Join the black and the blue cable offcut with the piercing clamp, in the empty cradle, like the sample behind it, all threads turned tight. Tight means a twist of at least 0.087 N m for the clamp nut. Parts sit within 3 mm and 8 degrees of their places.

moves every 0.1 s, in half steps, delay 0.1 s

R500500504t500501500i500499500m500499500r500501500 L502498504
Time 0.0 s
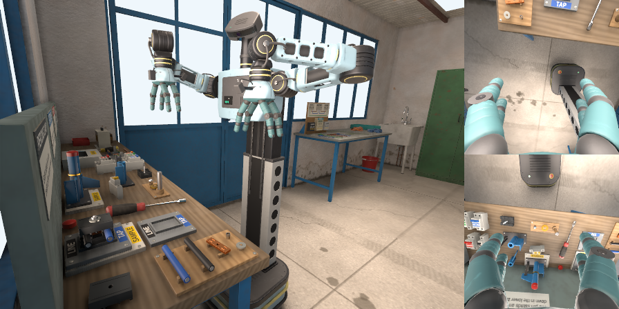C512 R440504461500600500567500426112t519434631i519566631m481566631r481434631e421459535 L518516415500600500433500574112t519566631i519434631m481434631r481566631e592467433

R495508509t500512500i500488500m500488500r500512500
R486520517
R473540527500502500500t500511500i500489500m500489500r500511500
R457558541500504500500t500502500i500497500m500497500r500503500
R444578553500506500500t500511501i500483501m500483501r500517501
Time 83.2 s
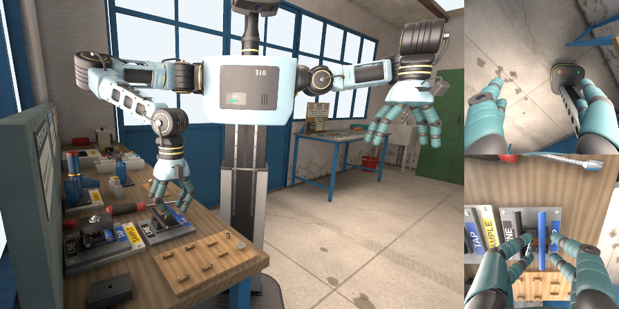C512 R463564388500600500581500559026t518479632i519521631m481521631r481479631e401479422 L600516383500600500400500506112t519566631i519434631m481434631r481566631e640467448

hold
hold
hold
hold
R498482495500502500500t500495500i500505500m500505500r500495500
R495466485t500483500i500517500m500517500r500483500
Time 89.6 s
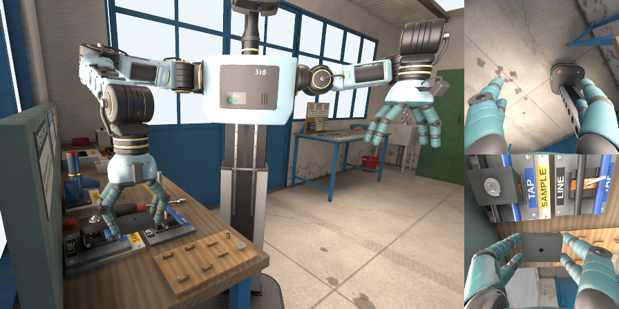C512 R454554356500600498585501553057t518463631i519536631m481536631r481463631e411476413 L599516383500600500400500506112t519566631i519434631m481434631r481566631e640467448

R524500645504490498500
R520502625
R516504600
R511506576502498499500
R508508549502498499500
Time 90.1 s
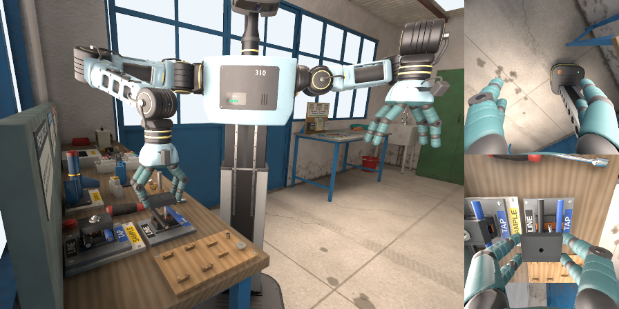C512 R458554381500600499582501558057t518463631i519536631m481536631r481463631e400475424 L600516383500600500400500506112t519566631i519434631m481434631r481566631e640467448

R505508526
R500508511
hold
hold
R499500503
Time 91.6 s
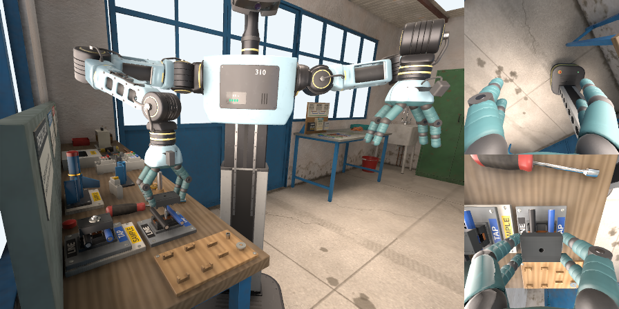C512 R459556385500600500581500558057t518463631i519536631m481536631r481463631e399475426 L600516383500600500400500506112t519566631i519434631m481434631r481566631e640467447

R499500503500498500500
R499502503
R499506503
R499510503
R499516503
R499520503
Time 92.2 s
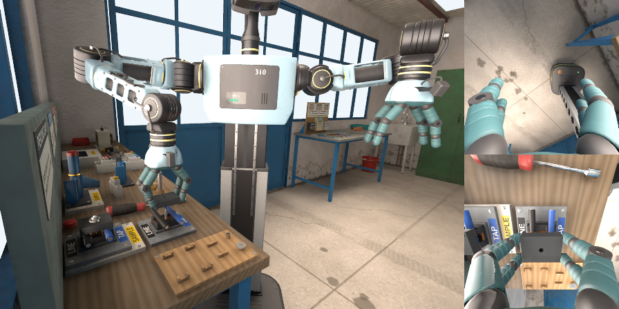C512 R459557385500600500581500559057t518463631i519536631m481536631r481463631e399475425 L600516383500600500400500506112t519566631i519434631m481434631r481566631e640467447

R499524503
R499524503
R501522502
R501518502
R499514503
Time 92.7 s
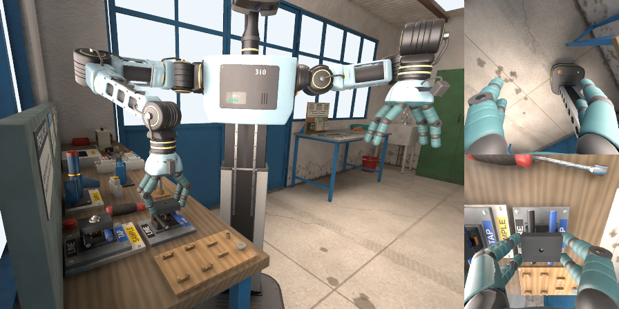C512 R459562385500600500581500559057t518463631i519536631m481536631r481463631e400477424 L600516383500600500400500506112t519566631i519434631m481434631r481566631e640467447

R499510503
R499506503
hold
hold
hold
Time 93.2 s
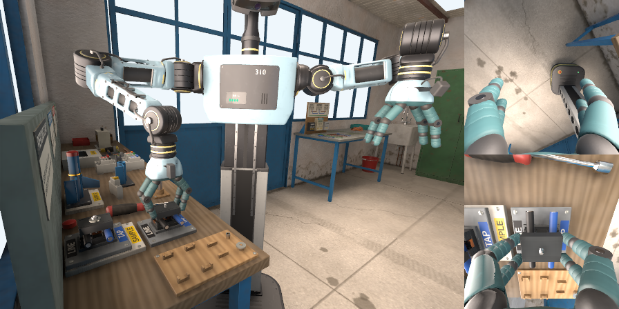C512 R459564385500600500581500559057t518463631i519536631m481536631r481463631e400478424 L600516383500600500400500506112t519566631i519434631m481434631r481566631e640467447

Rt500509499
Rt500504501i500490500m500489500r500511500
Rt500491503i500504503m500503503r500497503
Rt500480502i500521502m500521502r500480502
Rt500477500i500527500m500527500r500475500
Rt500483498i500521498m500522498r500480498
Rt500489497i500514497m500515497r500486497
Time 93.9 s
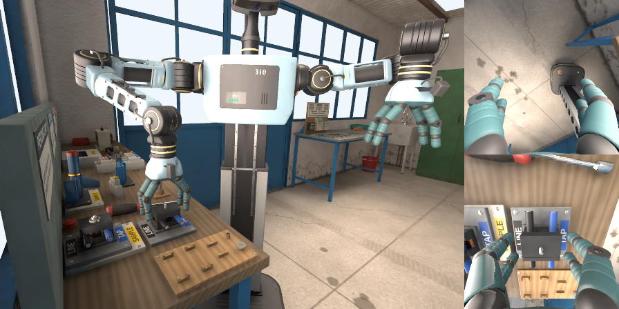C512 R459564385500600500581500559090t518445633i519552634m481551634r481448634e400478424 L600516383500600500400500506112t519566631i519434631m481434631r481566631e640467447

hold
hold
R508486499500498500500t500505500i500495500m500494500r500506500
R519472494500496500500t500513500i500488500m500488500r500512500
R545462483500486500500t500513500m500488500r500512500
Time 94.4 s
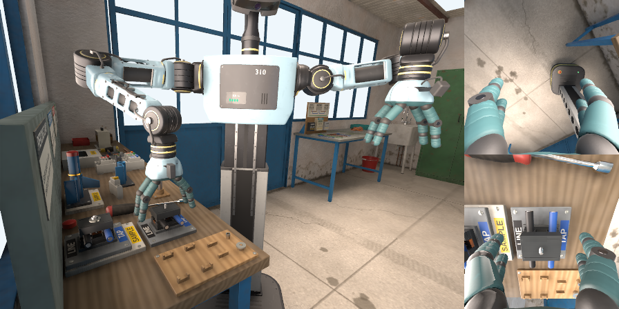C512 R459563385500600500581500559112t518436631i519564631m481564631r481436631e400478424 L600516383500600500400500506112t519566631i519434631m481434631r481566631e640467447

R570464471500472500500t500512500i500490500m500489500r500511500
R600472458500456500500t500512496i500490500m500489500r500511500
R620480450500440500500t500512490i500489497m500489495r500511495
R633488444500428500500t500517484i500490493m500489490r500511490e614502411
R639494443499420498500t500515485i500487486m500483483r500516483e621506418
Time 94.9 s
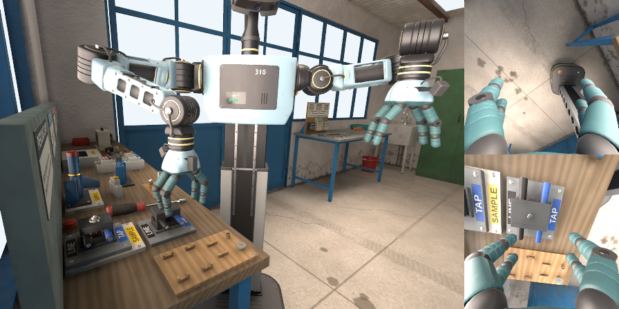C512 R473558379500600500567500574073t518458627i519547631m481546631r481454631e410476413 L599516383500600500400500506112t519566631i519434631m481434631r481566631e640467447

R639502443499418498500t501511488i500485483m500485484r500514484e628510429
R637512444497418499500t501509493i500487486m500488488r500511488
R624530450497424499500t500503497i500491490m500492492r500509492
R608548457497432499500t500503499i500492494m500494496r500507496
R580562467499446498500t500501499i500498499m500498499r500502499
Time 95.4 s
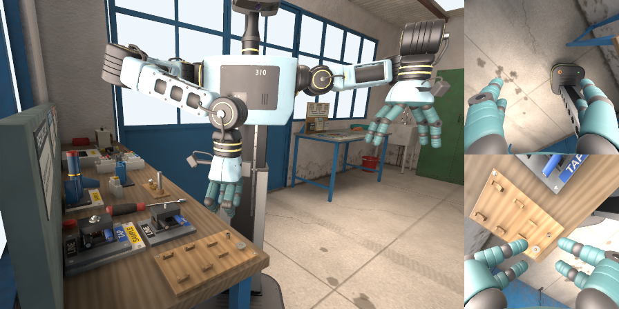C512 R500559368499600501520500598036t519476610i519528613m481526612r481473612e435479400 L600516383500600500400500506112t519566631i519434631m481434631r481566631e640467447

R554568479497458499500t500504498i500496498m500496498r500503498
R530564489497472499500t500501500i500498499m500498499r500502499
R514552496497482497500
R504536498
R498522501
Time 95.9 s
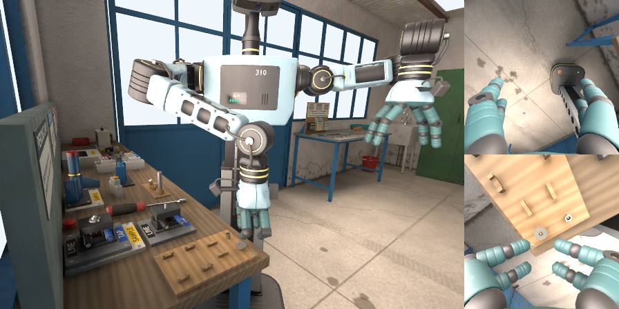C512 R512571363500600500491499600029t519478609i519523610m481522609r481478609e449488398 L600516383500600500400500506112t519566631i519434631m481434631r481566631e640467448

R498514501
hold
hold
hold
hold
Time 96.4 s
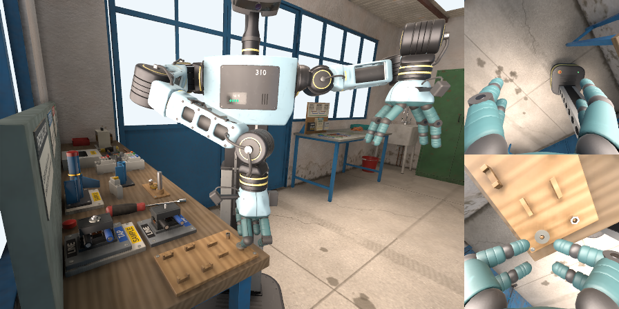C512 R512574363501600500490500599029t519478609i519523609m481522609r481478609e449489398 L600516383500600500400500506112t519566631i519434631m481434631r481566631e640467448

hold
hold
R497498503
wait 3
R497508503501500502500t500505500i500495500m500495500r500505500
R495516504e511504500
R495520504t500505500i500495500m500495500r500505500
R497516503t500505500i500495500m500495500r500505500
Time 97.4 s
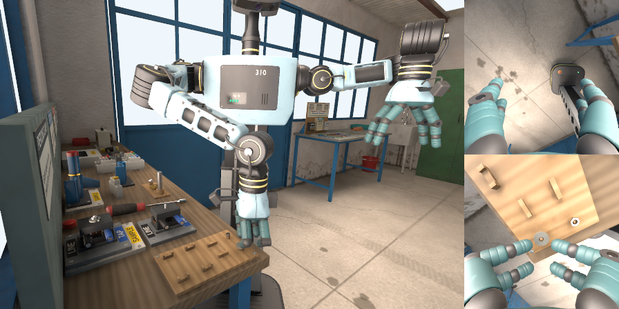C512 R511575363500600500490500599021t519482609i519519609m481518609r481482609e450490398 L600516383500600500400500506112t519566631i519434631m481434631r481566631e640467448

R497510503t500505500i500495500m500495500r500505500
Rt500505500i500495500m500495500r500505500
Rt500505500i500495500m500495500r500505500
Rt500501500i500501500m500495500r500505500
Rt500500499m500495500r500505500
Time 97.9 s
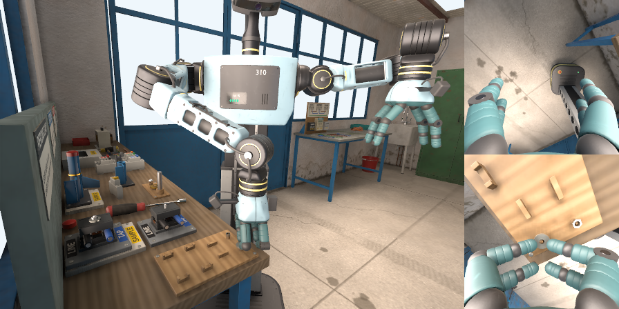C512 R511577363500600500490500599011t519487610i519514610m481511609r481489609e450490398 L600516383500600500400500506112t519566631i519434631m481434631r481566631e640467447

Rm500495500r500505500
R497502503m500495500r500505500
Rt500502499i500497499m500499499r500501499
Rt500504498i500495497m500498496r500503496
Rt500505497i500493496m500496495r500504495
R497498503
R497482503
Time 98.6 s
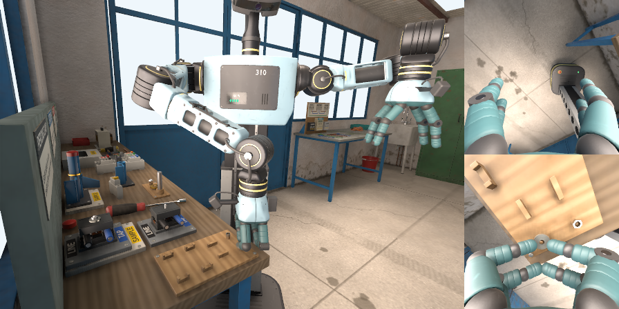C512 R511577363499600500490500599011t519487609i519514609m481507608r481494608e451490398 L600516383500600500400500506112t519566631i519434631m481434631r481566631e640467447

R493458505
R484426509
R468400516
R437394532e416430508
R407402547
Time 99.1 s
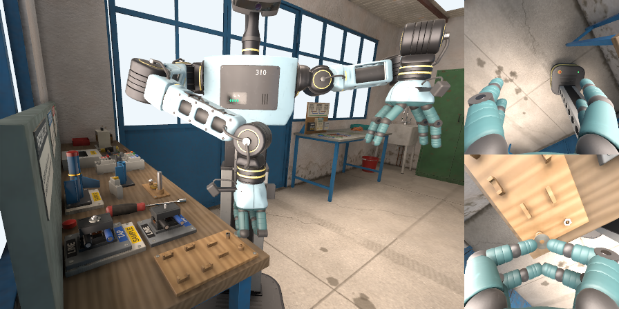C512 R509568364500600500490500599011t519487609i519514609m481506607r481494607e446485398 L600516383500600500400500506112t519566631i519434631m481434631r481566631e640467448

R376428561
R358454571
R352478576e360472574
R356492574
R372500567
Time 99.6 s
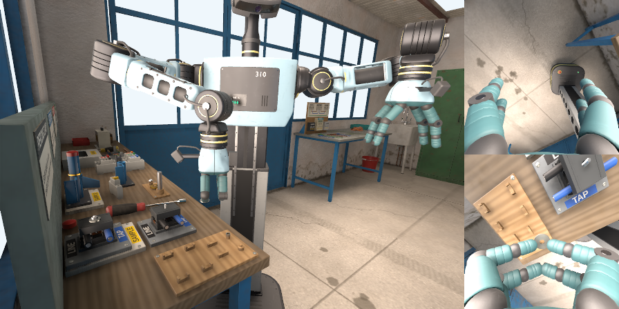C512 R487555374500600499490501599011t519487609i519514609m481506607r481494607e421475406 L600516383500600500400500506112t519566631i519434631m481434631r481566631e640468448

R390502559502500499500
R413504547
R433508536
R458508523
R477510512
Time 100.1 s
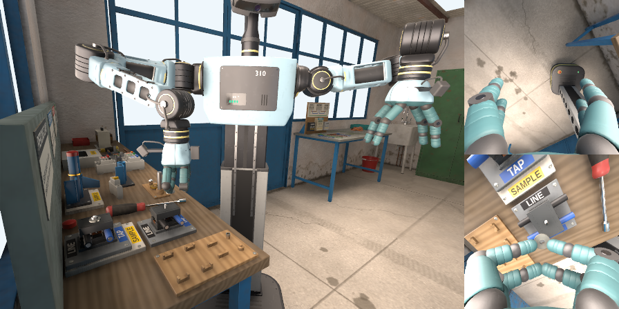C512 R466555385501600499490501599011t519487609i519514609m481506607r481494607e403475421 L600516383500600500400500506112t519566631i519434631m481434631r481566631e640468448

hold
R497506503501500502500
hold
hold
hold
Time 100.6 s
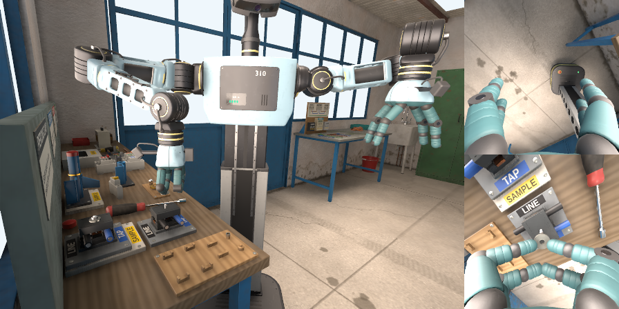C512 R464556386500600500490500599011t519487609i519514609m481506607r481494607e401475423 L600516383500600500400500506112t519566631i519434631m481434631r481566631e640467448

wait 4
R501500502
hold
hold
hold
R500504500
R502510499
R500522500
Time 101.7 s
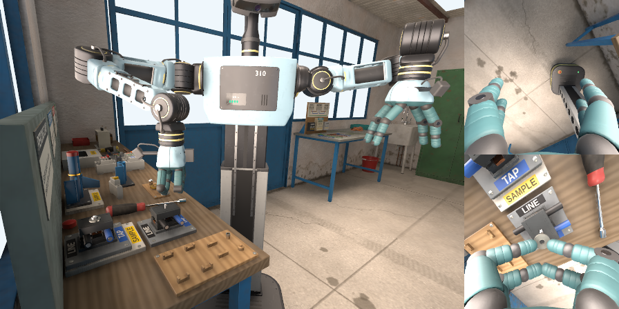C512 R464557386500600500490500599011t519487609i519514609m481506607r481494607e402475422 L600516383500600500400500506112t519566631i519434631m481434631r481566631e640467448

R500530500
R498532501
R499528503e507508490
R499522503e506502493
R499518503
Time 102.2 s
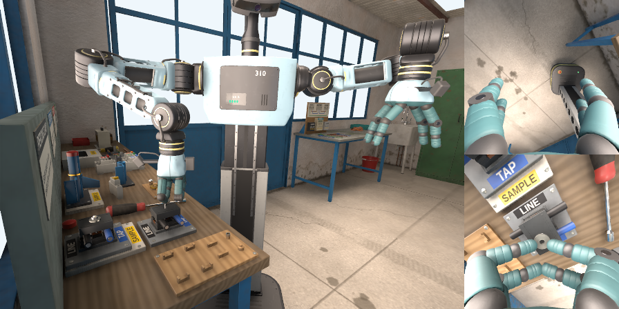C512 R464562386500600500490500599011t519487609i519514609m481506607r481494607e403477421 L600516383500600500400500506112t519566631i519434631m481434631r481566631e640467448

R499514503
R499512503
R501510502
hold
R499504503
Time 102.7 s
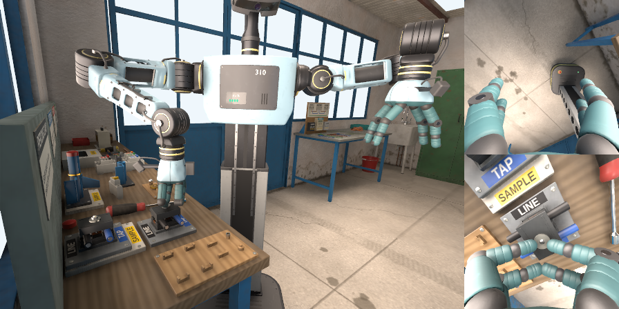C512 R464565386500600500490500600011t519487609i519514609m481506607r481494607e403478420 L600516383500600500400500506112t519566631i519434631m481434631r481566631e640467447

hold
hold
hold
Rt500503498i500494496m500497498r500503498
R500500500t500501500i500498499m500499500r500501500
Rt500499500i500501500m500501500r500499500
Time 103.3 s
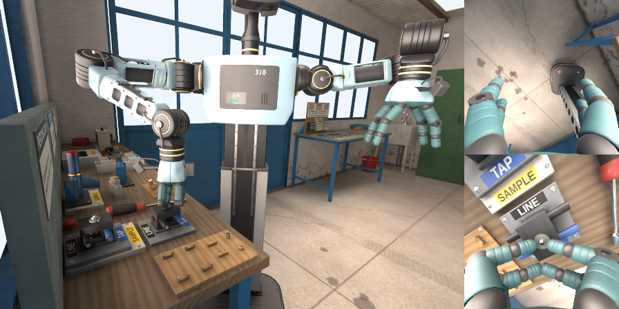C512 R464565386500600500490500600011t519487609i519514609m481506607r481494607e403478420 L600516383500600500400500506112t519566631i519434631m481434631r481566631e640467447

Rt500497500i500504500m500503500r500497500
R499500503t500495500i500505500m500504500r500496500
R499500503t500498500i500502500m500508500r500492500
Rt500499500i500499500m500507501r500492501
hold
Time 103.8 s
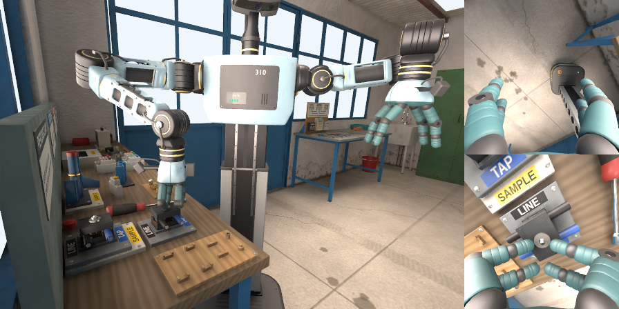C512 R464566385500600500490500600019t519483609i519518609m481512608r481488608e404478420 L600516383500600500400500506112t519566631i519434631m481434631r481566631e640467447

Ri500499500m500503501
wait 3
R499498503
R499494503
R499488503
R501482502
R514476498
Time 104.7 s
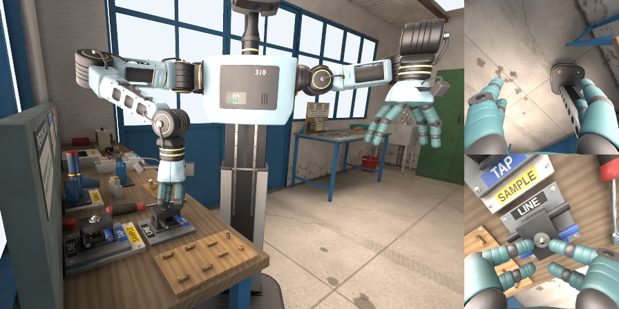C512 R464565386500600500490500600017t519483609i519517609m481516609r481484609e403478420 L600516383500600500400500506112t519566631i519434631m481434631r481566631e640467447

R532474493500496500500
R562478486500486500500
R589484479500474500500
R618490470500460500500e593500422
R636498467500448500500e610504417
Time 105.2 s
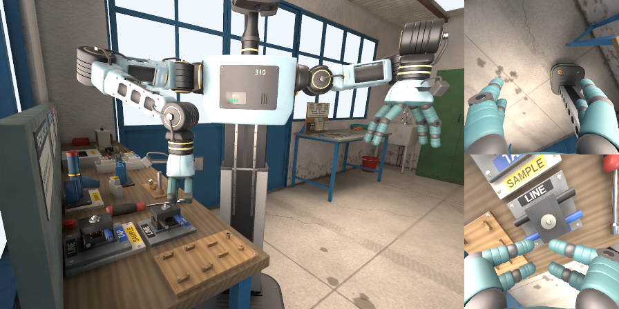C512 R472561383500600500484500599017t519483609i519517609m481516609r481484609e408477415 L599516383500600500400500506112t519566631i519434631m481434631r481566631e640467447

R640510467499444498500e620512425
R631524469499444498500
R608542477499452498500
R578554483499462498500
R548558490497474499500
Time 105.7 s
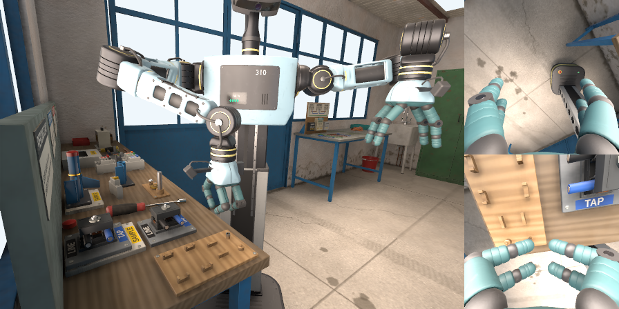C512 R497564377499600501452499587017t519483609i519517609m481516609r481484609e430480401 L600516383500600500400500506112t519566631i519434631m481434631r481566631e640467447

R524552494497484499500
R508538499
R503524501
hold
R499506503499500498500
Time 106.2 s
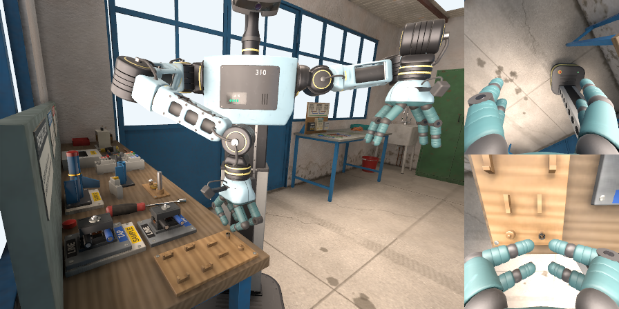C512 R504573375500600500441500581017t519483609i519517609m481516609r481484609e438486399 L600516383500600500400500506112t519566631i519434631m481434631r481566631e640467448

hold
hold
hold
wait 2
R496508502t500505500i500495500m500495500r500505500
R495516502
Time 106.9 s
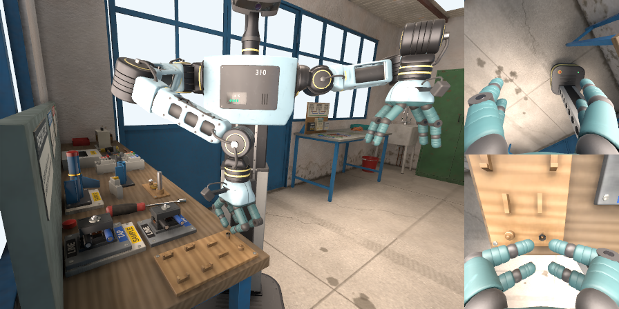C512 R504574375500600500441500581017t519483609i519516609m481516609r481484609e438486399 L600516383500600500400500506112t519566631i519434631m481434631r481566631e640467447

R495520504t500505500i500495500m500495500
R495516504t500505500i500495500m500495500r500505500
Rt500505500i500495500m500495500r500505500
Rt500505500i500495500m500495500
Rt500499500i500500499m500495500r500505500
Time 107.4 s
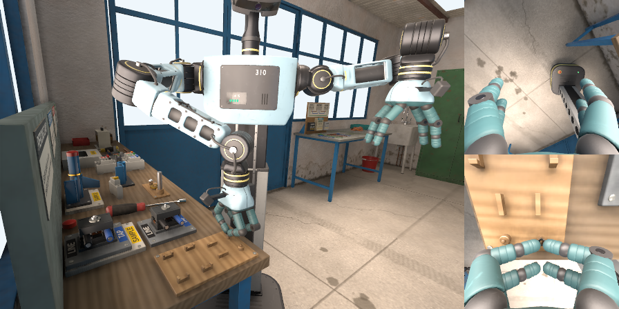C512 R503577376500600500441500581002t519491609i519509609m481509609r481491609e438488400 L600516383500600500400500506112t519566631i519434631m481434631r481566631e640467447

R498502501t500501499i500499499m500499499r500501499
Rt500502498i500496497m500498497r500503497
Rt500504498i500494497m500495496r500505496
Ri500493496m500495496
Rt500505498m500495497
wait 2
R497482503
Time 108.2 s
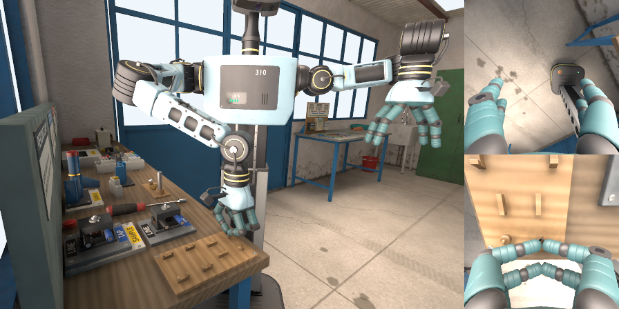C512 R503576376500600500441500581000t519492609i519509609m481506608r481494608e438488399 L600516383500600500400500506112t519566631i519434631m481434631r481566631e640467447

R491458504500498500500
R475424509500494500500e465450504
R455402517500488500500
R420402531500482500500
R385416542500476500500
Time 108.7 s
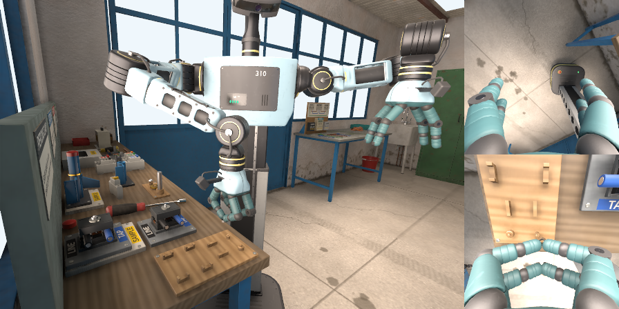C512 R499566377500600499438501579000t519492609i519509609m481506608r481494608e434482400 L600516383500600500400500506112t519566631i519434631m481434631r481566631e640468448

R360446548502474499500
R352470552503474501500e376470585
R362490549503476501500
R380498546503482501500
R405504537501488502500
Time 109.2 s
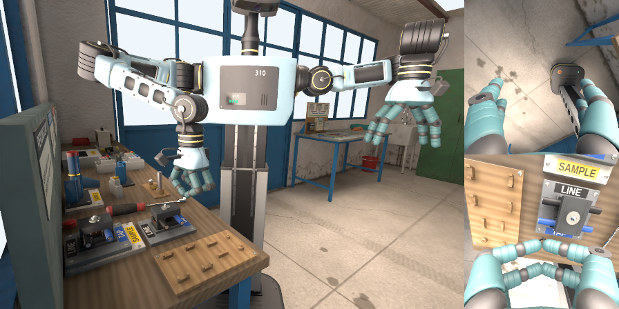C512 R474557385501600499426501568000t519492609i519509609m481506608r481494608e410474413 L599516383500600500400500506112t519566631i519434631m481434631r481566631e640467448

R428506529501492502500
R455508517
R475508509
R491508504
hold
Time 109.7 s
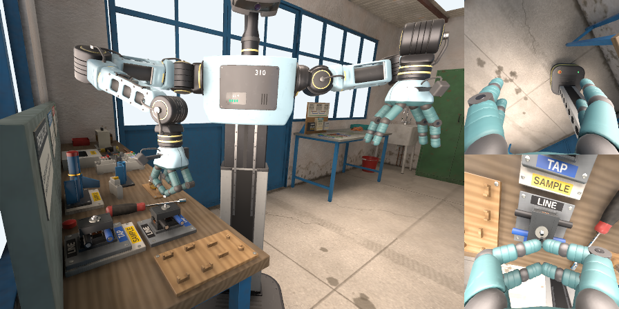C512 R462558389500600499423501564000t519492609i519509609m481506608r481494608e400475424 L599516383500600500400500506112t519566631i519434631m481434631r481566631e640467447

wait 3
R499500503
hold
hold
R499504503
R501508502
R501512502
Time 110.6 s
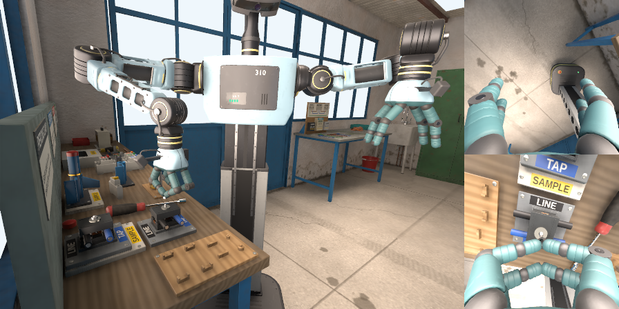C512 R462559389500600500423500564000t519492609i519509609m481506608r481494608e400475424 L600516383500600500400500506112t519566631i519434631m481434631r481566631e640467447

R501516502
R498516501
R498516501
R498514501
R499512503
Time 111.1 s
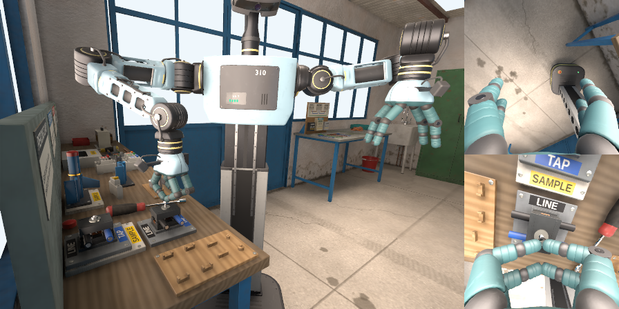C512 R462562389500600500423500564000t519492609i519509609m481506608r481494608e401476423 L600516383500600500400500506112t519566631i519434631m481434631r481566631e640467448

R499508503
R499506503
R499504503
hold
hold
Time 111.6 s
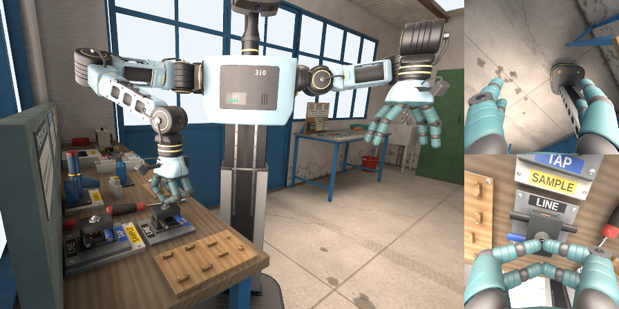C512 R462564389500600500423500564000t519492609i519509609m481506608r481494608e401477423 L600516383500600500400500506112t519566631i519434631m481434631r481566631e640467448

R502502499500522500500t500505496i500492495r500505497
R505502496500550500500i500491494m500494496r500506496
R507502490499590498500e509506490
R509500485499622498500e510504487
R505500481499644498500e512504488
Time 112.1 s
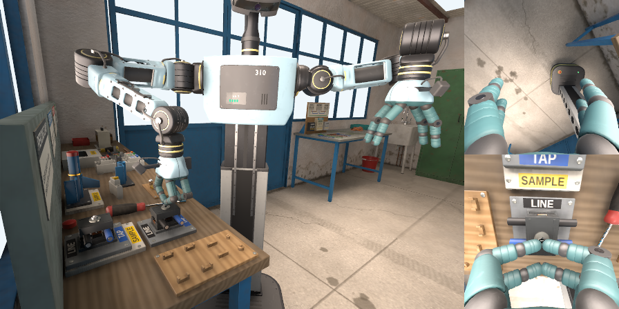C512 R463564388500600500445500583000t519492609i519509609m481506608r481494608e402478422 L600516383500600500400500506112t519566631i519434631m481434631r481566631e640467447

R501502478500654500500t500506495
R497502477500656500500
R490502478499658498500
R485500480499658498500
R482500484499658498500e494508507
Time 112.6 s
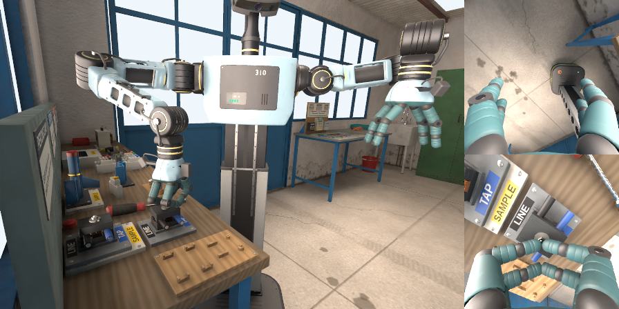C512 R463564383500600500543500590000t519492609i519509609m481506608r481494608e403479421 L600516383500600500400500506112t519566631i519434631m481434631r481566631e640467447

R477500488500658500500e494504507
R475502493500658500500e491502510
R473502499500658500500
R473502503500658500500
R474502509500658500500
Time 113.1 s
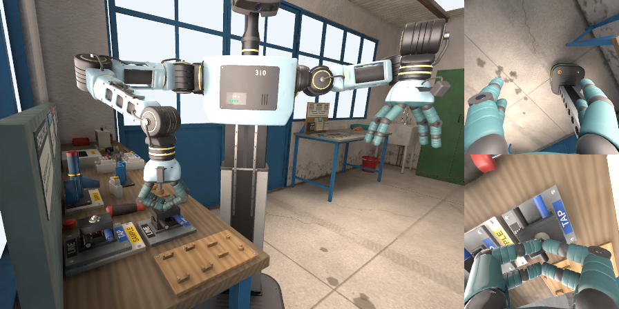C512 R459564381500600500600500506000t519492609i519509609m481506608r481494608e401480422 L600516383500600500400500506112t519566631i519434631m481434631r481566631e640467448

R476502515500658500500
R478500520498660501500e485504522
R482502523498658501500
R488502527498658501500
R493502529500658500500
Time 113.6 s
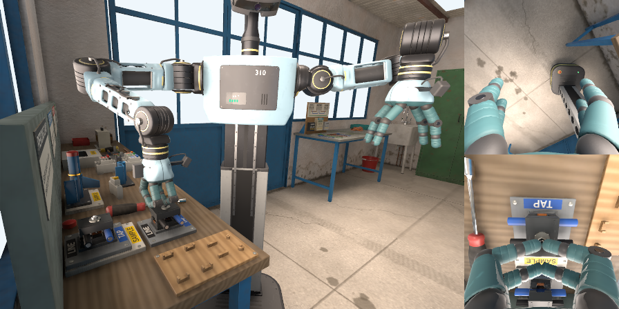C512 R455564383500600500553500415000t519492609i519509609m481506608r481494608e398482427 L600516383500600500400500506112t519566631i519434631m481434631r481566631e640467448

R498502529500658500500e488508518
R504502529500658500500e492506512
R509500526500658500500e496504506
R513500525500658500500
R518502521500658500500
